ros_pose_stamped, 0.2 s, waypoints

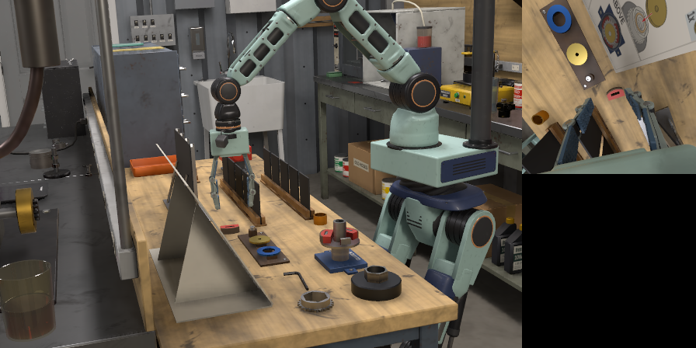R 541 -107 932, 1 4 -100, 91 -41 -1, 72. Base. Camera 1286 1398 1419, -47 -85 -24, -87 49 -5
pose: {position: {x: 0.5408, y: -0.1070, z: 0.9319}, orientation: {x: -0.839, y: -0.544, z: -0.013, w: 0.014}}
gripper: {position: 0.0717}
base: {forward: 0.0000, left: 0.0000, turn_left: 0.000}

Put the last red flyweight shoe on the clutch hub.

pose: {position: {x: 0.5480, y: -0.1247, z: 0.9110}, orientation: {x: -0.819, y: -0.573, z: -0.017, w: 0.013}}
base: {forward: -0.0001, left: 0.0002, turn_left: 0.000}
